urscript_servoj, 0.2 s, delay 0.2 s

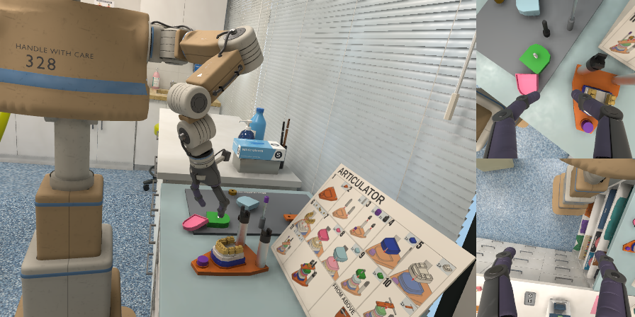R joints 143 28 -98 118 -84 49 89, 285 -197 424, 0 0 -100, 0 100 0, 126, tips 0 -74 146, 0 74 147. L joints 99 27 -130 97 -75 6 6, 334 362 107, -19 32 -93, 87 50 -1, 51, tips 0 34 146, 0 -34 146. Torso joints 675. Base. Camera 1106 102 509, -88 36 -30, 33 93 15
servoj([2.4884, 0.4909, -1.7122, 2.0508, -1.4620, 0.8496, 1.5498]) # right
rq_move(0) # right
set_thumb([0.000, -0.074, 0.146]) # right
set_index([0.000, 0.074, 0.147]) # right
servoj([1.7198, 0.4726, -2.2744, 1.6893, -1.3054, 0.1129, 0.1069]) # left
rq_move(152) # left
set_thumb([0.000, 0.034, 0.146]) # left
set_index([0.000, -0.034, 0.146]) # left
set_torso([0.675])
set_base([0.000, 0.000, 0.0000])

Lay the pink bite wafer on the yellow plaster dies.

servoj([1.6999, 0.5025, -2.2674, 1.8180, -1.2850, 0.0018, 0.2102]) # left
rq_move(108) # left
set_thumb([0.000, 0.045, 0.146]) # left
set_index([0.000, -0.045, 0.146]) # left
